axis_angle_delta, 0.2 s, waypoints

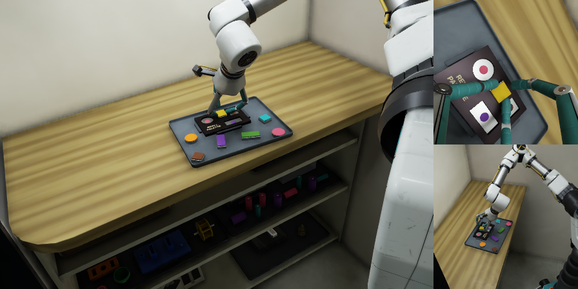R 540 -354 31, 42 -33 -85, -21 -94 26, 25, tips 0 -20 200, 14 8 198, -18 11 200. Base. Camera 80 389 577, 43 -66 -61, -87 -49 -8

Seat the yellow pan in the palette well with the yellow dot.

position: 0.0 0.0 0.0; gripper: 1.0; thumb: 0.0 0.3 -0.1; index: 0.0 0.0 0.0; middle: 0.3 -0.4 -0.1
base: 0.0 0.0 0.0
